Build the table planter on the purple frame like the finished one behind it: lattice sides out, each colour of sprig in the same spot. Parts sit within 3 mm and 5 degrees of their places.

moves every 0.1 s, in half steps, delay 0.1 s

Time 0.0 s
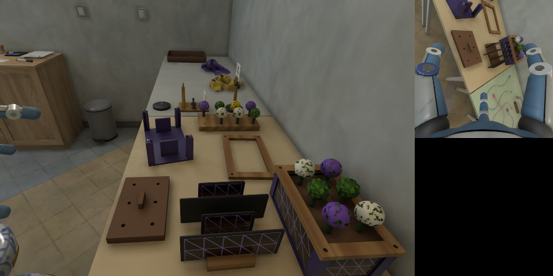C532 R426552316568555549571469437142t500418647i571541647m429541647e313521325

hold
R512502497500504507500t500506500i495497500m505497500
R532508491500512519500t500512500i490494500m510494500
R560520482500522533500t500511500i490494500m510494500
R586528478498532549500t500509499i491495499m509495499
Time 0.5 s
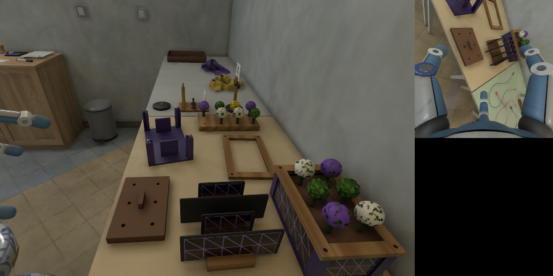C532 R433555313563564544569479431127t500429647i562536647m438536647e320519322

R598532475497540554500t500506500i491495500m509495500
R600530473494546549500t500505500i490495500m510495500
R586524478492542539500t500506500i490494500m510494500
R561516484493530526500t500507500i490494500m510494500
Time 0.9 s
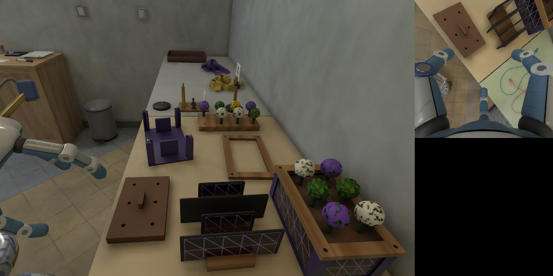C532 R450561308547584527552498415108t500435647i552531647m448530647e338518310

R532508491496518512500t500508500i490494500m510494500
R512504497498508504500t500508500i490494500m510494500
Rt500508500i490494500m510494500
R500500500500500500500t500508500i490494500m510494500
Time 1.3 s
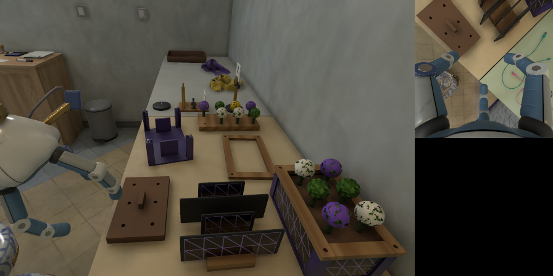C532 R456563306541589520542500409081t500446647i539523647m461523647e350520304

Rt500509500i489494500m511494500
Rt500510500i490494500m510494500
Rt500512500i495497500m505497500
R500498500t500512500i497498500m503498500
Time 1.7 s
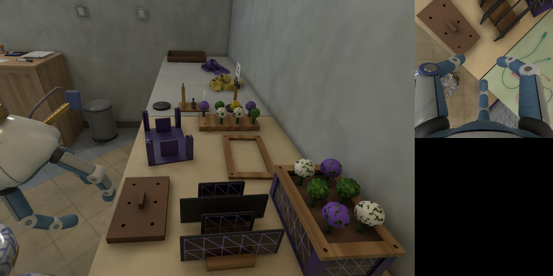C532 R456563306541589520542500409058t500456647i529517647m471517647e350520304

R500488500e500490500
R500474500t500507498i488493496m512493496e500474500
R500460500t500502500i499500500m501500500e502462499
R500450500t500504499i496498499m504498499e502458499
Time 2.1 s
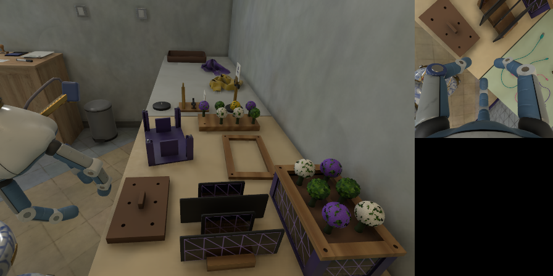C532 R456557306541589520542500409039t500467646i522513645m478513645e350515304

R500448500t500502501i505503502m495503502e502458499
R500456500e502458499
R500460500i503502501m497502501e500458500
R500460500e500458500
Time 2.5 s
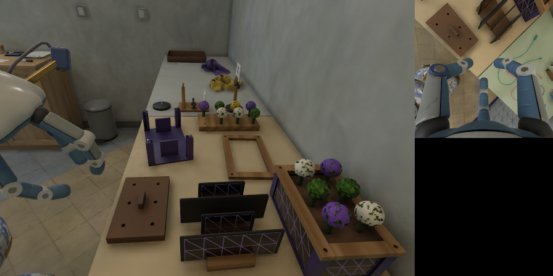C532 R456547306541589520542500409045t500469647i526515647m474515647e351506304

R500470500e498458501
R500488500e498474501
hold
hold
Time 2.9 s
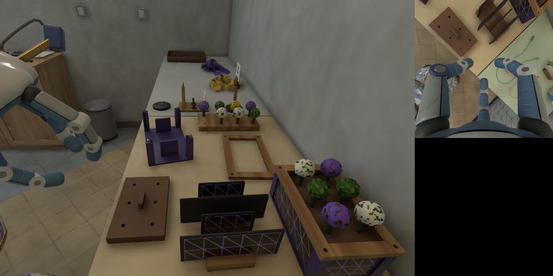C532 R456544306541589520542501409045t500469647i526516647m474515647e350500304

hold
hold
hold
R500498500 B504503498
B510509493
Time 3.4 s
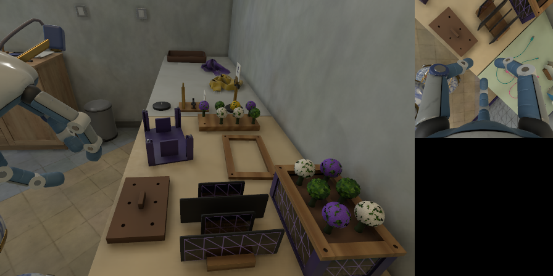C532 R456543306541589520542500409045t500469647i526516647m474515647e351500304

B517515488
B524520484
B531525480
B536530476
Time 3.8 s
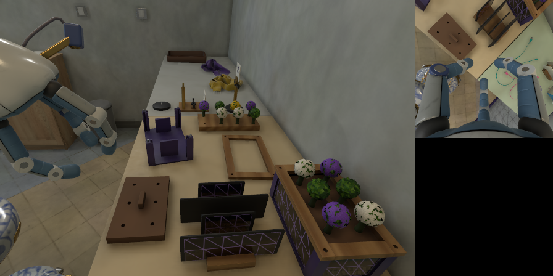C532 R461543310542589518539500408045t500469647i526516647m474515647e354500311

B541534473
B544537471
B547539469
B549540467
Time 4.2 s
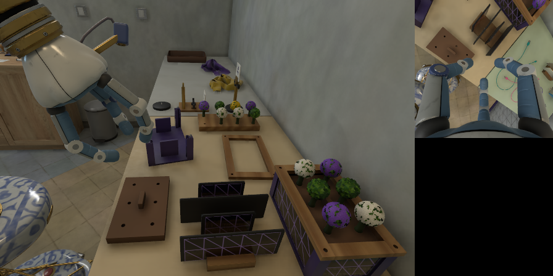C532 R472544320543589515531500405045t500469647i526516647m474515647e365500328

B549540467
B548540468
B546539470
B543536472
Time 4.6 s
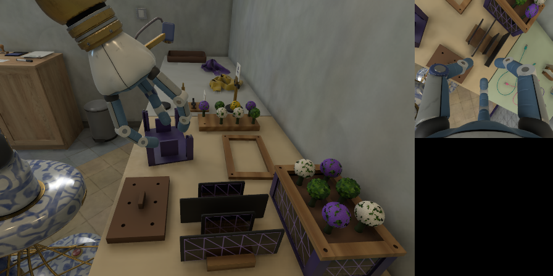C532 R485544329545589510521500402045t500469647i526516647m474515647e379500347

B540532474
B535528477
B529524481
B522519485
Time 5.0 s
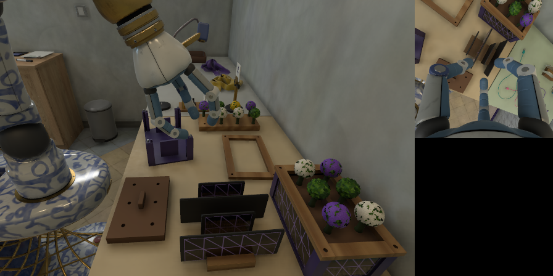C532 R496544335545589507514500401045t500469647i526516647m474515647e393500362

B515513489
B508507494
hold
hold
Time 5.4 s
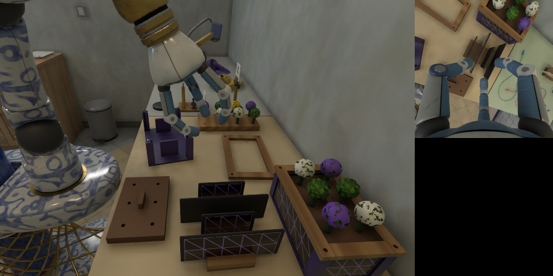C532 R500544337545589506511500401045t500469647i526516647m474515647e399500368

hold
hold
R512508492
R526518481
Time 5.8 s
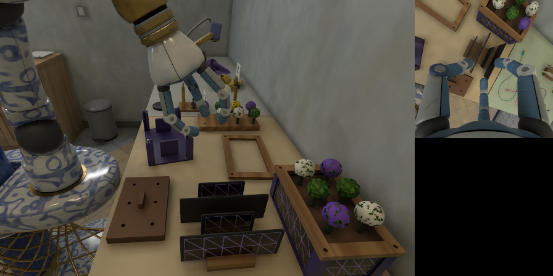C532 R501544336545589506511500401045t500469647i526516647m474516647e400501367

R546532468
R558540457
R571550452
R577554445
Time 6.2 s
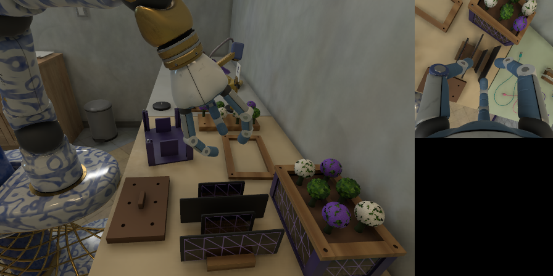C532 R510551329545589506512501401045t500469647i526516647m474516647e407504360

R578556444
R574558449497500499500
R559562459
R541564471
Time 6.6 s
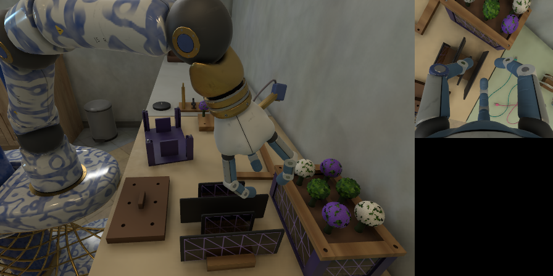C532 R526564318544589506512501401045t500469647i526516647m474516647e423515349

R521550484
R508536495
R500518500
R500506500
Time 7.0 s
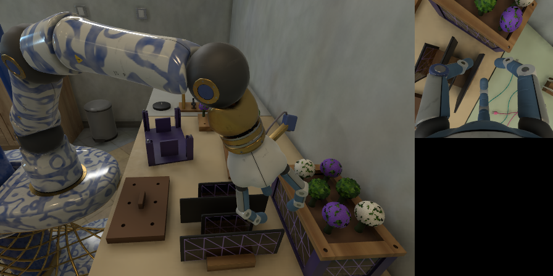C532 R531574315545589505512500401045t500469647i526516647m474516647e428520345

hold
R500500500
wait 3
R498510497t500505500i495497500m505497500
R497520495
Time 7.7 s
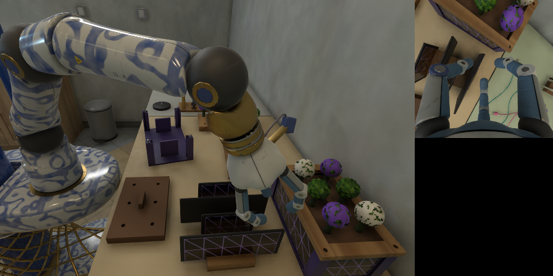C532 R531574315545589505511500401045t500469647i526516647m474516647e428520345

R497526495t500505500i495497500m505497500
R497530495502500499500t500505500i495497500m505497500
R497532495t500505500i495497500m505497500
R497532495t500505500i495497500m505497500
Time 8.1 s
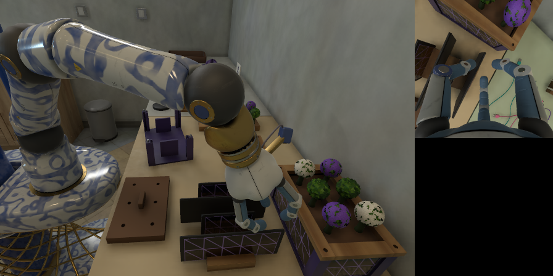C532 R530579314546589506511501401033t500475647i521512647m479512647e428520344

R498532497t500505500i495497500m505497500
R498532497t500505500i495497500m505497500
R499532498t500505500i495497500m505497500
R499528498t500505500i495497500m505497500
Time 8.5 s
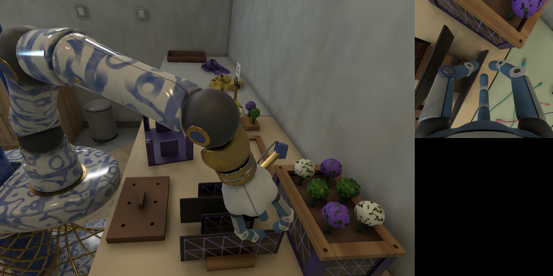C532 R529586313546589506511501401020t500482647i515509647m485509647e427521343

R500526500t500505500i495497500m505497500
R498524501t500505500i495497499m505497499
R500520500t500505500i494496499m506496499
R500516500t500502499i498498499m502498499e499506491
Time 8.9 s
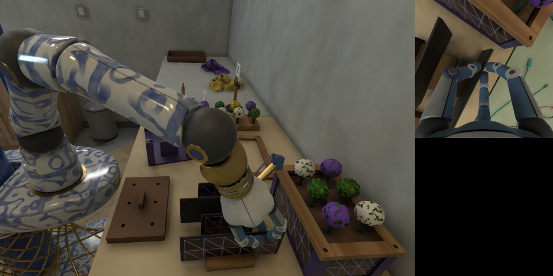C532 R529592313546589506511501401008t500487647i510506647m490506647e428522342

R500512500t500513493i486490491m513491491
R500510500t500523485i476484479m524484480
Rt500530479i469480470m530480471
Ri471480472m529481473
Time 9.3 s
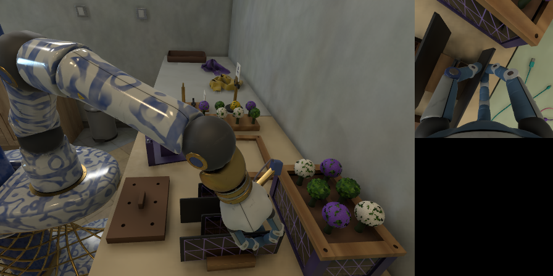C532 R529595313546589506511501401001t500489646i505505645m495505645e428522341

Ri470481471
Rt500527481m530481471
R500500500
R500488500
R500472500
R499442503
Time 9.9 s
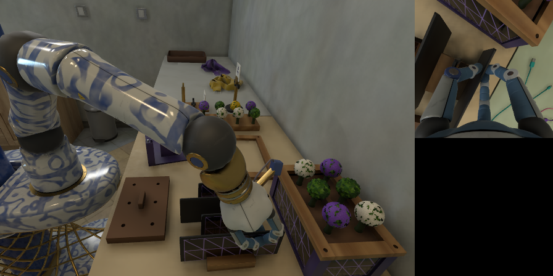C532 R529594313546589506511501401000t500489646i505505645m495505645e428522341

R495418508500498500500
R487402528500490500500
R479398549500480500500
R468416576500468500500
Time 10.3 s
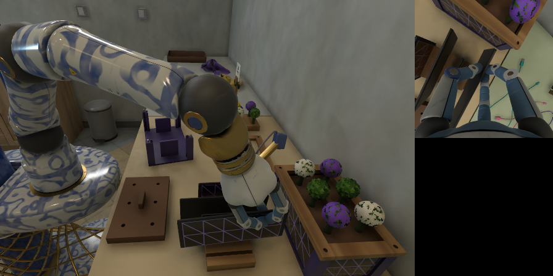C532 R528576317546589508516501401000t500489646i505505645m495505645e424517346

R459442595501460502500
R454466609501456502500
R453482614501454502500
R452490617501452502500e461472525
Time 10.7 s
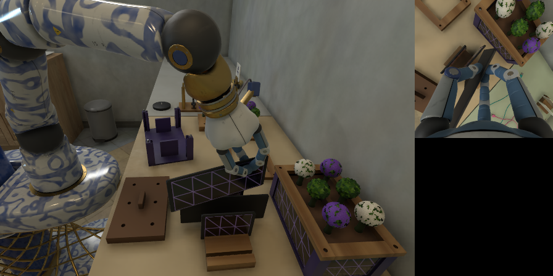C532 R519564338542589520544500410000t500489646i505505645m495505645e415509354

R451492615501450502500
R451490615501450502500
R450490618501452502500
R450490618501452502500
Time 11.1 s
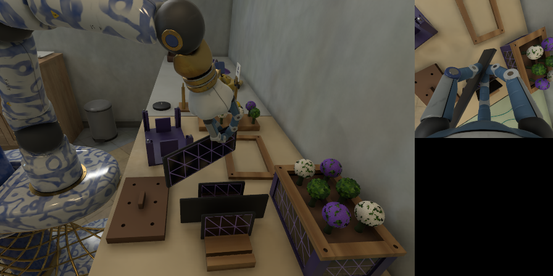C532 R508562364532589533573500431000t500489646i505505645m495505645e408504360

R452490617501452502500
R454490616501452502500
R453490619501452502500
R451492620501452502500
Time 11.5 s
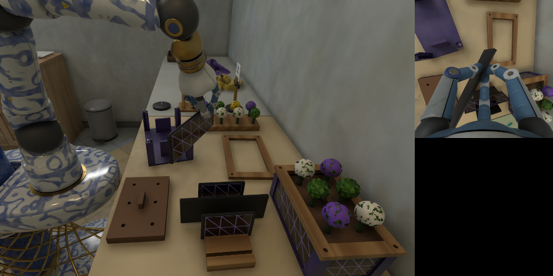C532 R499560386521589541590499456000t500489646i505505645m495505645e405502366

R453490619501452502500e503500512
R452490617501452502500
R453490614500452500500
R453492619500452500500
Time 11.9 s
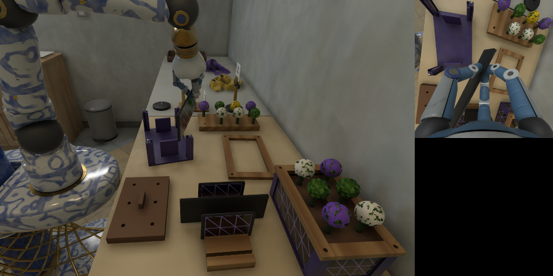C532 R488558411504589546600500490000t500489646i505505645m495505645e405501370

R456500612501454502500
R465524589501464502500
R474546567500474500500
R483550537502486499500
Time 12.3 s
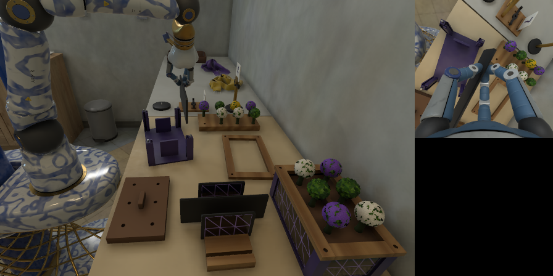C532 R478559435489589544597500523000t500489646i505505645m495505645e412503372

R494540513503494501500
R498522501
R502510499500500500500
hold
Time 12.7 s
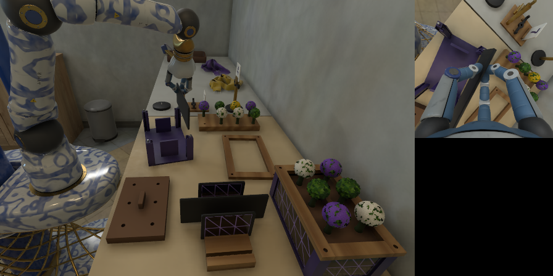C532 R476568440486589544596500530000t500489646i505505645m495505645e415504372

hold
hold
hold
hold
R501506502494500499500
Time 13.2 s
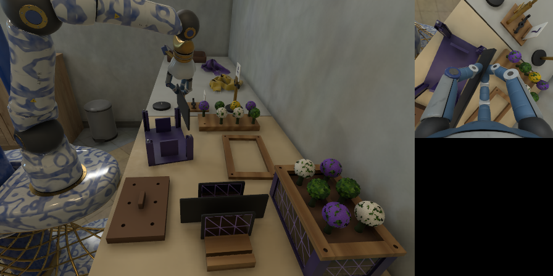C532 R476568440486589544596500529000t500489646i505505645m495505645e415504372

R503514505489500498500
R503518505
R501522502496500498500
R499522498
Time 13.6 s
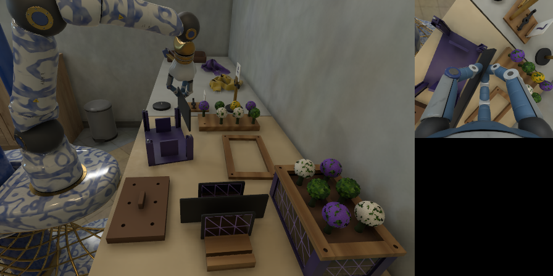C532 R477573440487591540596500529000t500489646i505505645m495505645e416505373

R498520501
R500520500
R500518500
R500510500
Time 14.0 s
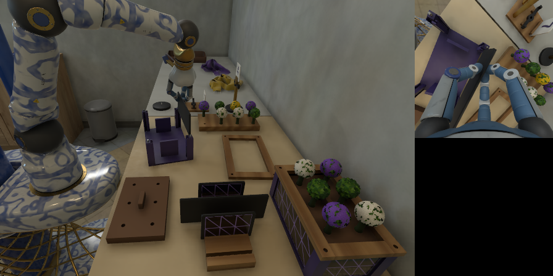C532 R477577440488591539596500529000t500489646i505505645m495505645e417505373

hold
hold
R500518500e509506492
R500538500
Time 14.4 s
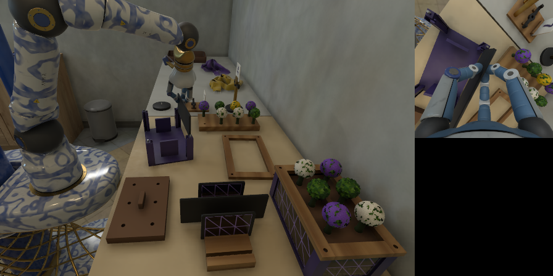C532 R477578440488591539596500529000t500489646i505505645m495505645e417505373

R502552499
R500558500
R500554500
R500542500
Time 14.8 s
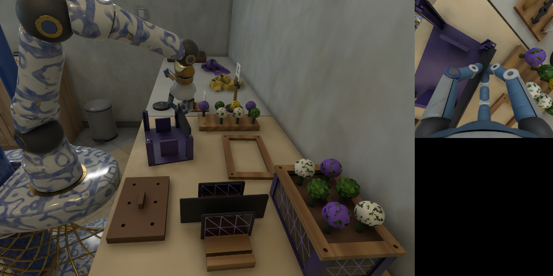C532 R477591440488591539596500529000t500489646i505505645m495505645e422508371

R500530500
R500520500
R498510501
hold
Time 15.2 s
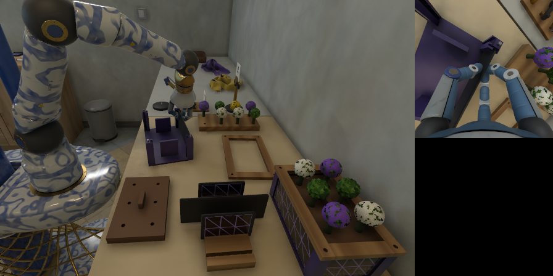C532 R477595440488591540596500529000t500489646i505505645m495505645e423509371

hold
R501502502t500514492i483489488m517489488
Rt500500501i499500500m501500500
Rt500499500i501500500m499500500
R498500501t500499500i501501500m499501500
R498492501t500499499i501500499m499501499
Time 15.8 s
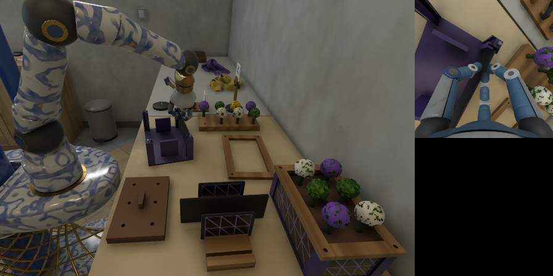C532 R477595440488591539596500529005t500487647i507506646m493506646e423509371

R500480500t500498499i501501499m498501499
R500460500t500491499i509504500m491504500
R501442494500498500500t500486500i513506501m487506501
R509426473498488497500t500490500i512505501
